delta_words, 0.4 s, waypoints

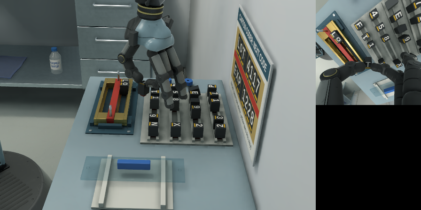R -24 468 878, -7 100 -1, 81 5 -58, 12, tips 0 -20 158, 30 98 176, 0 16 160, -30 98 175. Base. Camera 572, 1 52 85, 100 -2 0

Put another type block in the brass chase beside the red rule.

R left 48 down 3 away 22 tipnear 3 cw 44 tipleft 1 close 12t500506497i500500500m500492496r500500500 B499500500
